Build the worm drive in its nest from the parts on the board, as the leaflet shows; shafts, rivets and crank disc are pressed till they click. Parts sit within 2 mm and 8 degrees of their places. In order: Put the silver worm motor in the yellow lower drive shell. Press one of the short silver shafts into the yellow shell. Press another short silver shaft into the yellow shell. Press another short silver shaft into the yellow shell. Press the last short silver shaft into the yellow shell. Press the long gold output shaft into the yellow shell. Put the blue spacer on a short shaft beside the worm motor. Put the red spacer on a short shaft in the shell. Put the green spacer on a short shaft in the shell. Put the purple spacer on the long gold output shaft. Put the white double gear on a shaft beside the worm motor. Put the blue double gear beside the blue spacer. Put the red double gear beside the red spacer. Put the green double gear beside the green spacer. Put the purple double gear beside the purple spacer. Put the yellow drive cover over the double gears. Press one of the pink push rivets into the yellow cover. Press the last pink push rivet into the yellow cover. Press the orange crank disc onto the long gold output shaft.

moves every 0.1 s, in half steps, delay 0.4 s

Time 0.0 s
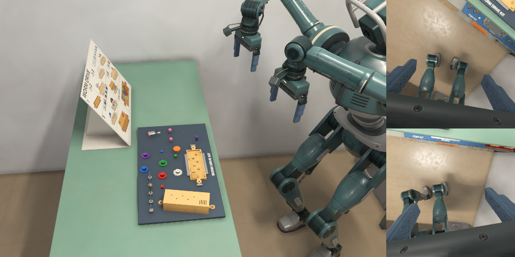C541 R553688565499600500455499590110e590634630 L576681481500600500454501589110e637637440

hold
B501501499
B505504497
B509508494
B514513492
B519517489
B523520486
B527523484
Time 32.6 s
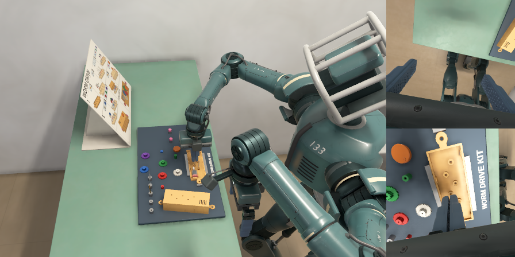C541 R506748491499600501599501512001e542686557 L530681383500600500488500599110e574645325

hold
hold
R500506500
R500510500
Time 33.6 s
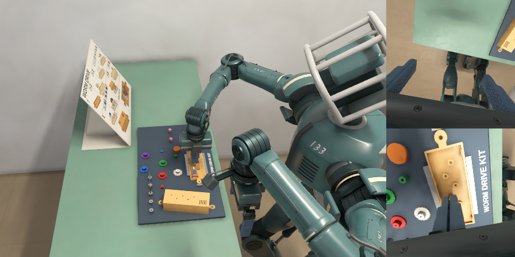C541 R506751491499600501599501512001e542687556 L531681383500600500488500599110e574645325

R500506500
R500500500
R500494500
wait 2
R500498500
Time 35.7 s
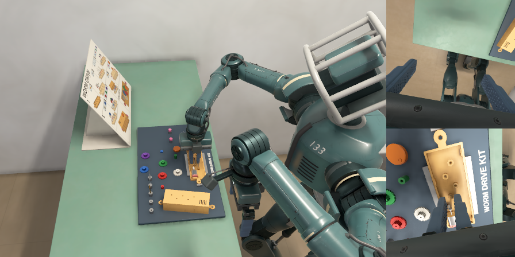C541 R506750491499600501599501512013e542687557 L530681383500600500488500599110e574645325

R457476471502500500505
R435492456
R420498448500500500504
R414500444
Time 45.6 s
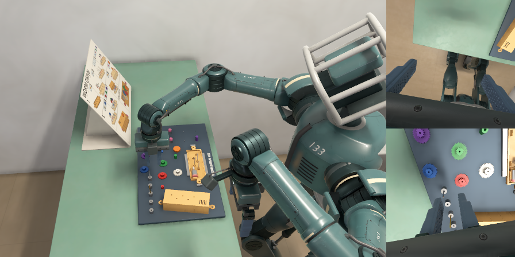C541 R468737475499600501599500512027e523681529 L530681383500600500488500599110e574646326

R500502502
hold
R500502500500500500492
R500510500
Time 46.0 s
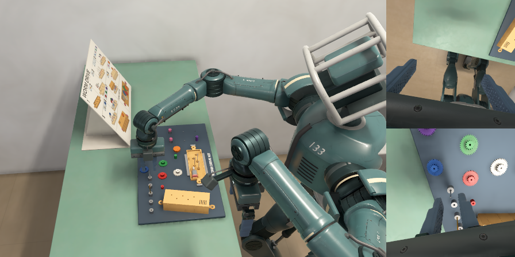C541 R466742474499600501599501512027e521684524 L530681383500600500488500599110e574646326

R500520500500500500488
R500528500
R498530502
R500530502
R500526500
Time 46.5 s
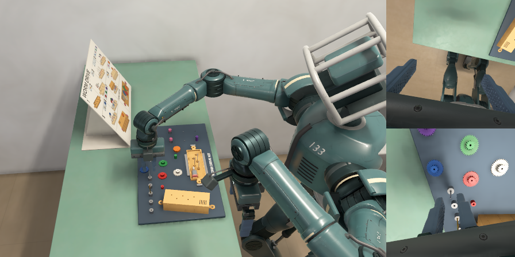C541 R466744474499600501599501512015e521685524 L530681383500600500488500599110e574646326

R500514500
hold
hold
R500500500500500500486
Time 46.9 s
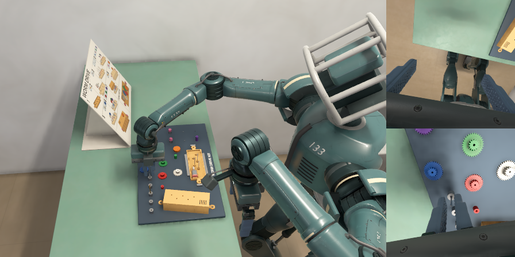C541 R466750474499600502599501512015e521688524 L530681383500600500488500599110e574646326

hold
hold
hold
hold
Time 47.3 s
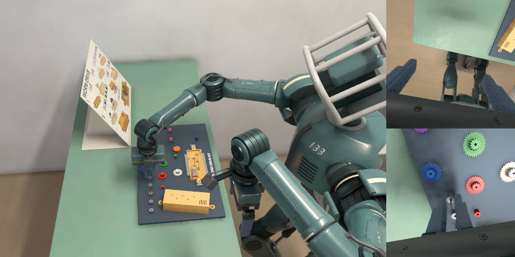C541 R466751474499600501599501512010e522688524 L530681383500600500488500599110e574646326

hold
R500482500
R500462500
R500442500
R506432503
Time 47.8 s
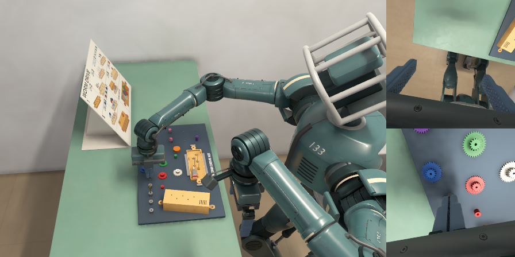C541 R466751474499600502599501512002e521688524 L530681383500600500488500599110e574646326

R522440515
R543458529
R561480543
R575494551
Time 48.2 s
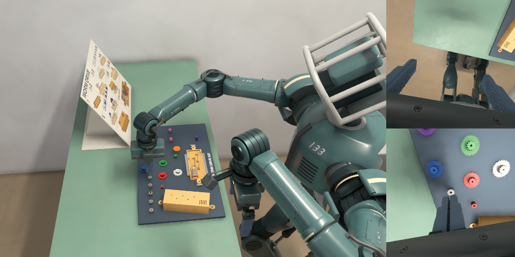C541 R466740474498600501599501512002e522683525 L530681383500600500488500599110e574646326

R582500556
R586500558
R586502558e560492576
R582504554e562492568
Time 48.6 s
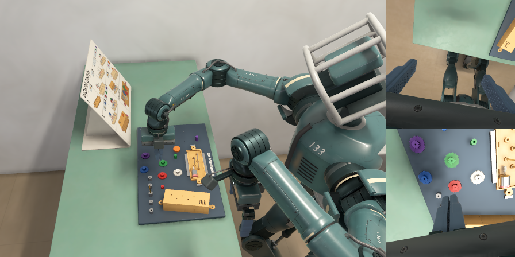C541 R476734481498600501599502512002e526681535 L530681383500600500488500599110e574646326

R571512547e556506553
R556526539e547508542
R533542524e529510524
R513550508
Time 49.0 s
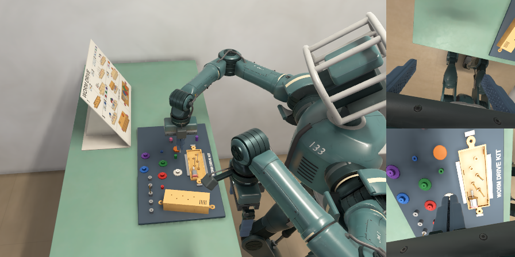C541 R497734495498600501599502512002e541680556 L530681383500600500488500599110e574645326

R504548502
R500536500
R500520500
hold
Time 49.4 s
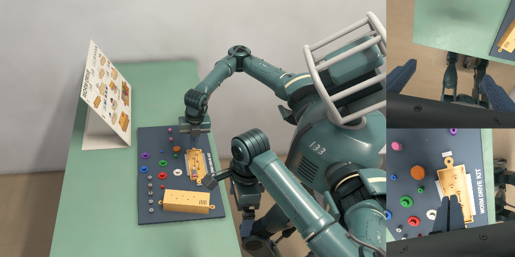C541 R505741501498600501599501512002e548681562 L531681383500600500488500599110e574646325

hold
hold
R500506500
R500514500
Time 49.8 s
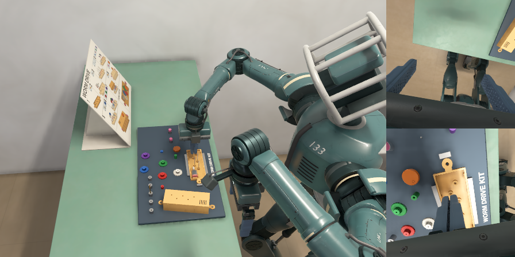C541 R505747501499600501599501512002e548684562 L530681383500600500488500599110e574645326

R500516500
R500512500
R500508500
hold
hold
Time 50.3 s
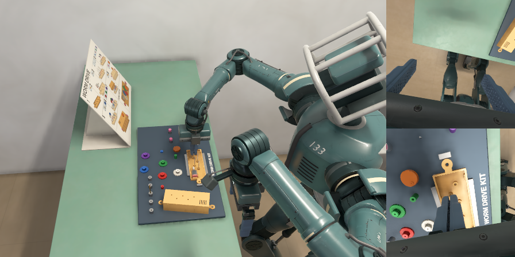C541 R505749501499600501599501512002e548685562 L530681383500600500488500599110e574645326

R500506500
R500510500
R500514500
R500516500
R500516500
hold
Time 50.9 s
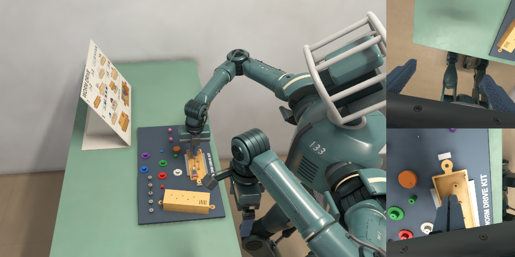C541 R505751501499600501599501512002e548685562 L531681383500600500488500599110e574645326

hold
R500510500
R500504500
R500498500
R500494498
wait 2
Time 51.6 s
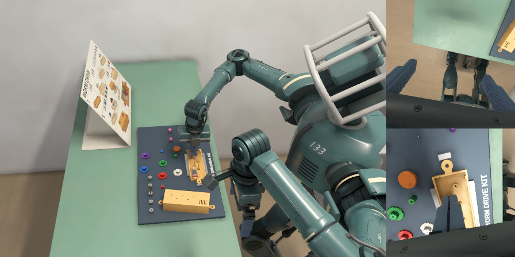C541 R505751501499600501599501512002e548685562 L531681383500600500488500599110e574646325

hold
R500502498
R500504498498500500512
R500504500
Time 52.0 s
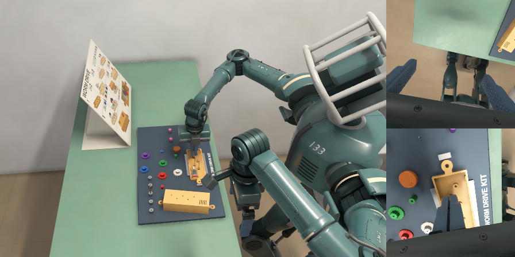C541 R505750501499600502599501512002e548685562 L530681383500600500488500599110e574646326

hold
hold
hold
hold
R500484500
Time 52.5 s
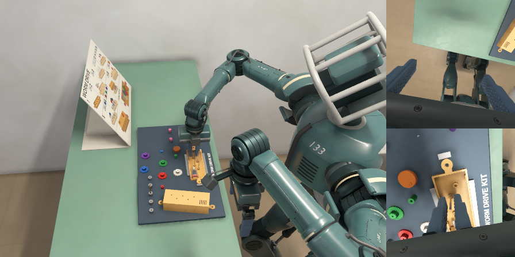C541 R505751501499600501599501512014e548685562 L530681383500600500488500599110e574645326

R498464500
R496444496
R493434491500500500503
R479448473
R461472453500500500503
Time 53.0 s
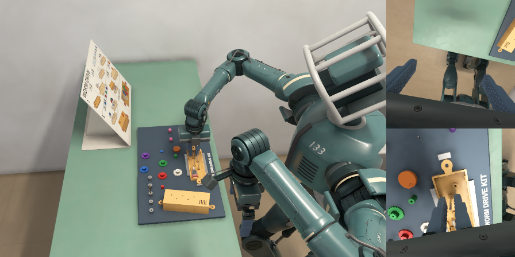C541 R505750501499600501599501512014e548685562 L530681383500600500488500599110e574645326

R447490435
R438496424502500500503
R435500420e435492420
R433500420500500500503
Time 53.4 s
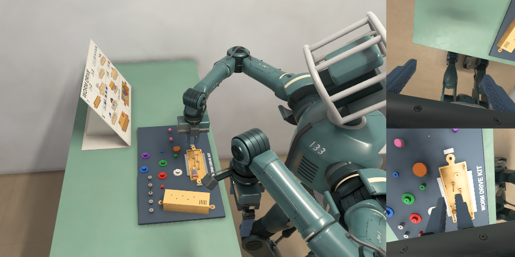C541 R501737497499600500599501512018e542682557 L531681383500600500488500599110e574645326

R433500420
R433500420500500502503
R434502424500500502500
R440502428
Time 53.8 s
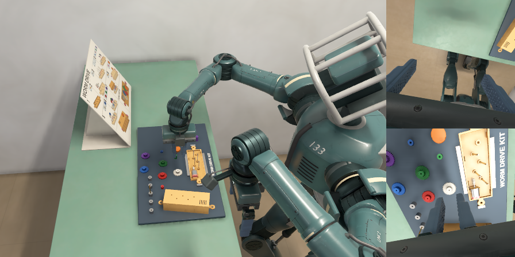C541 R490736482499600502599501512021e531681545 L530681383500600500488501599110e574645326

R452504444
R466506462
R482516482
R493524493
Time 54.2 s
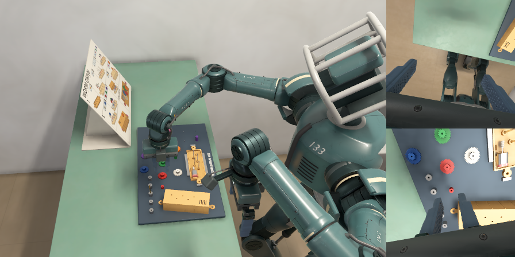C541 R475736465500600502599500512027e521681524 L530681383500600500488501599110e574645326

R498518500
hold
hold
R500512500500500500490
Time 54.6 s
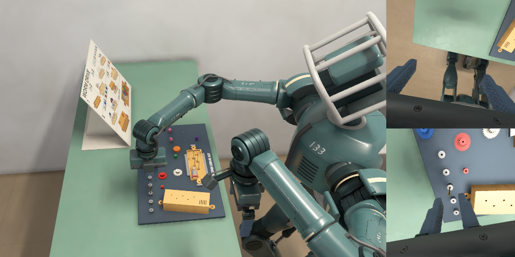C541 R468737456499600502599501512027e518682511 L530681383500600500488500599110e574645326

R500526500498500500487
R500536500
R500538502
R500534500
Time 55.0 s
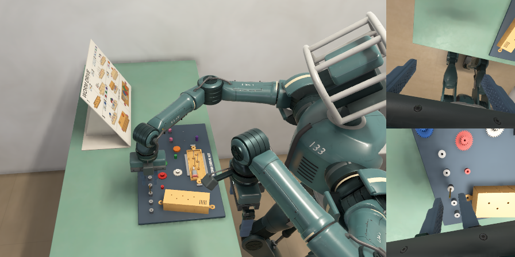C541 R468740456499600502599501512027e518683511 L530681383500600500488500599110e574645326

R500528500
R500518500
hold
hold
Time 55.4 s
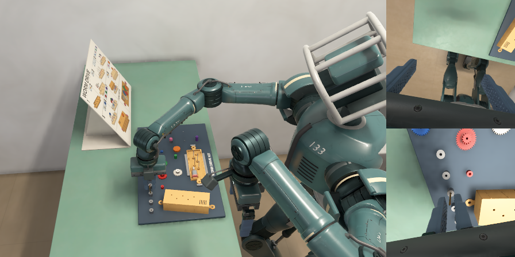C541 R468746456499600501599501512014e518686511 L530681383500600500488500599110e574646326

R500498500500500500486
hold
hold
hold
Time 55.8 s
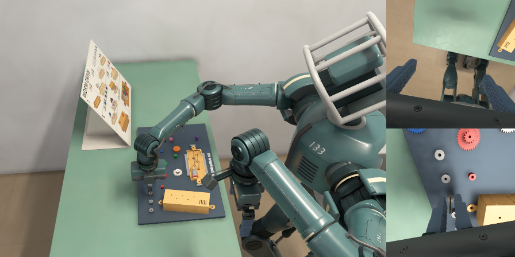C541 R468751456499600501599501512014e519688511 L530681383500600500488500599110e574645326

hold
hold
R500484500
R500464500
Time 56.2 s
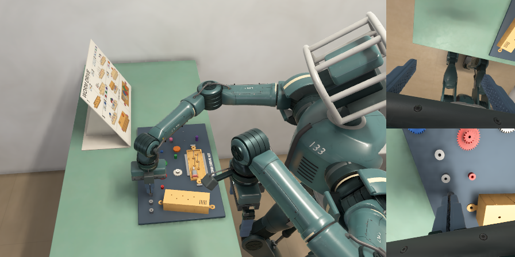C541 R468750456499600501599501512002e519688511 L530681383500600500488500599110e574645326

R504440504
R512426514
R528438536
R546460558
R558482573
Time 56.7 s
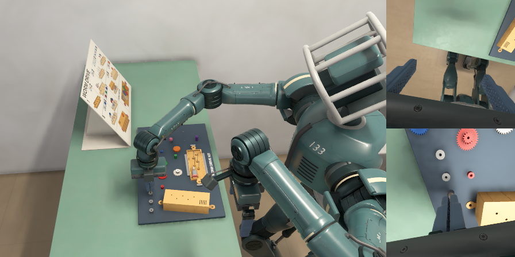C541 R467746456499600501599501512002e518686511 L530681383500600500488500599110e574645326

R563494578
R565500580
R565502582
R567502582
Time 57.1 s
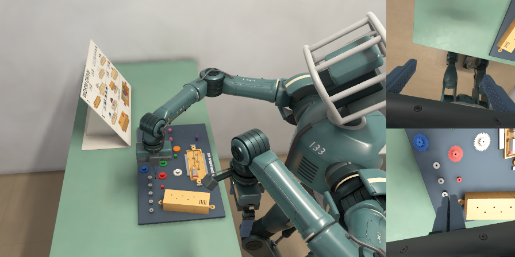C541 R474734463498600501599502512002e521680522 L530681383500600500488500599110e574646326

R567502582
R565502580
R563504578
R555514567
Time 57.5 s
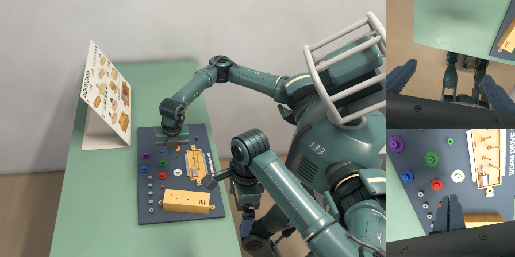C541 R489733483498600500599502512002e533680548 L530681383500600500488500599110e574646325

R542526553
R525542531
R511550513e511504507
R502546502e502508500
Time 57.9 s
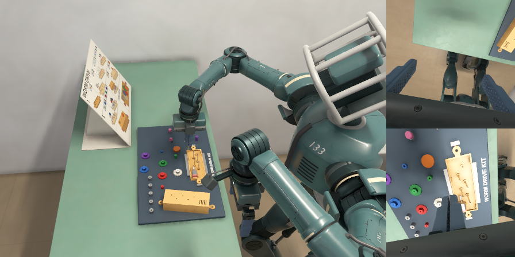C541 R502733498498600500599501512002e545681560 L530681383500600500488500599110e574646325

R498536500e498512498
R500522500e498506498
hold
hold
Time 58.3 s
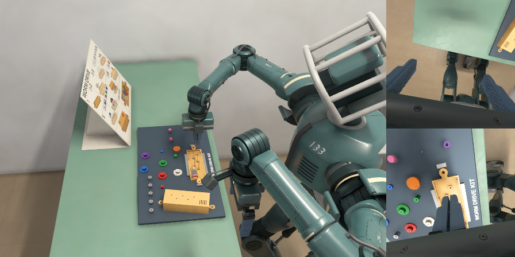C541 R508743506499600501599501512002e553683566 L530681383500600500488500599110e574645326

hold
R500506500
R500514500
R500514500
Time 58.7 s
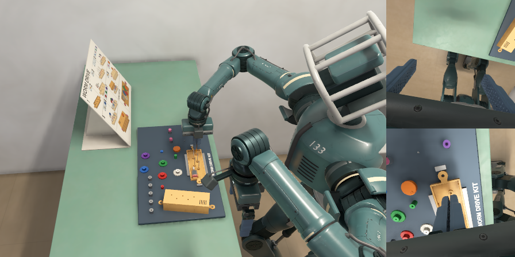C541 R508746506499600501599501512002e553684565 L530681383500600500488500599110e574645325

R500510500
R500506500
hold
hold
R500504500
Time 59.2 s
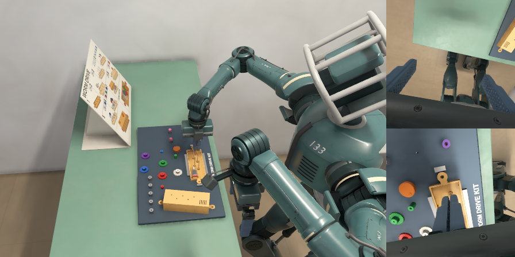C541 R508748506499600501599501512002e553684565 L530681383500600500488500599110e574645325

R500510500
R500510500
R500514500
R500514500500500500500
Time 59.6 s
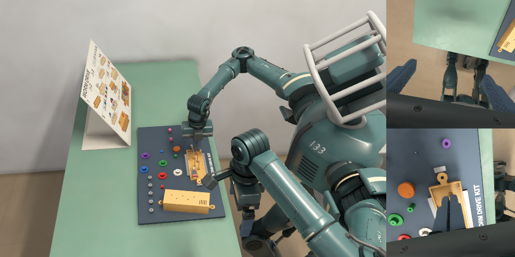C541 R508749506499600501599501512002e553684565 L530681383500600500488500599110e574645325

R500514500
hold
hold
R500508500
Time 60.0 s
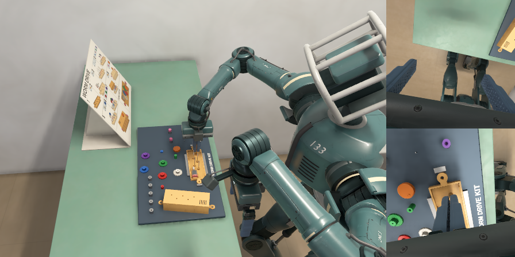C541 R508750506499600501599501512002e553685565 L531681383500600500488500599110e574645325

R500502500
R500498500
R500494500
R500492500
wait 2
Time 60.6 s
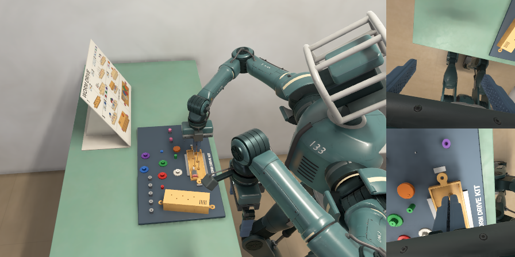C541 R508750506499600501599501512002e553685565 L530681383500600500488500599110e574645325

hold
R500504500
R500506500500500500511
hold
R500502500
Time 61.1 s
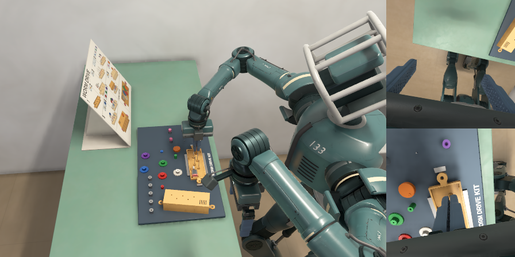C541 R508749506499600501599501512002e553684565 L530681383500600500488500599110e574645325

hold
hold
hold
R500482500
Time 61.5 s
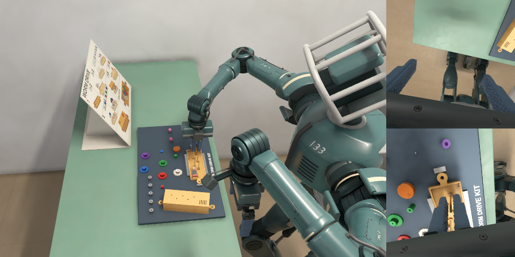C541 R508750506499600501599501512013e553685565 L530681383500600500488500599110e574645325

R500460500
R500442500
R496436500500500500503
R476450501
R453470505500500500506
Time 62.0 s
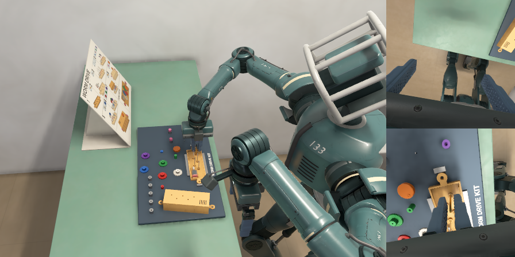C541 R508747506499600501599501512013e553684566 L530681383500600500488500599110e574645325

R429488508e465492476
R408498509500500500505e456494467
R400500510e449498458
R404504511500500500503e451498456
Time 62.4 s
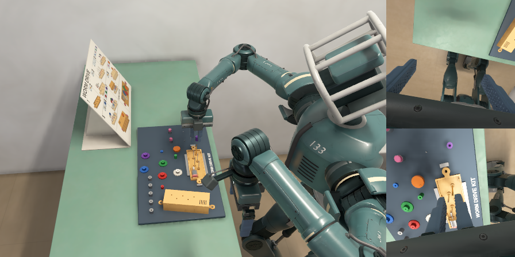C541 R506736506499600501599501512016e552681565 L531681383500600500488500599110e574645325

R420520509e460504461
R443538507e470514468
R469550504
R490554503
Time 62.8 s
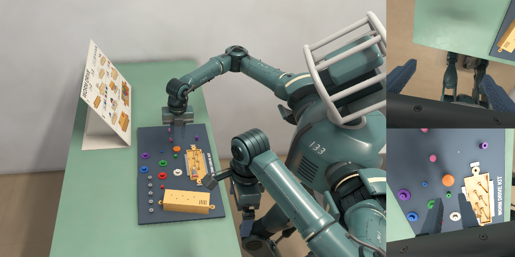C541 R487734508499600501599500512026e543680558 L530681383500600500488500599110e574645325

R498548502
R500538500
R500522500
hold
